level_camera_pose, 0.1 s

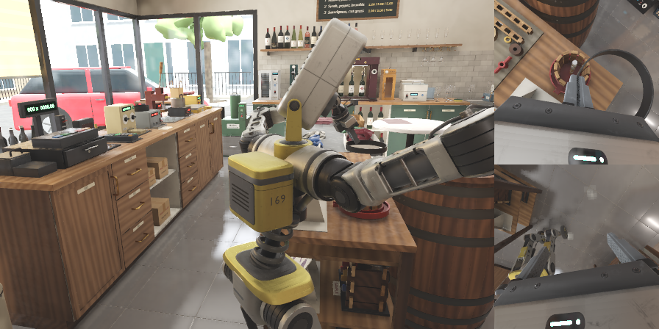R 571 270 643, 0 100 0, 49 0 -87, 110. L 448 317 1408, 55 83 13, 23 0 -97, 3. Base. Camera 645, -1 28 96, 100 2 0
R643568411500600500549500413110 L612579602555583513523500403003 B500500500

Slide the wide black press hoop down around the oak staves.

L612579602555583513523500403000 B513500530
